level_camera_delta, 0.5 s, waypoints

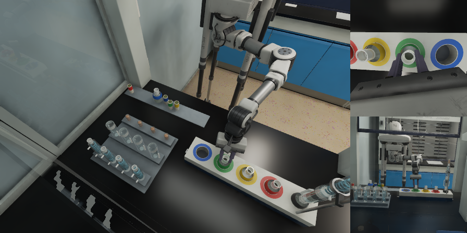R 186 734 284, -10 94 -33, -96 1 29, 29. Base. Camera 862, -4 82 57, 100 4 0

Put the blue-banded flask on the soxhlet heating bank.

R500501500500500501523 B500500500
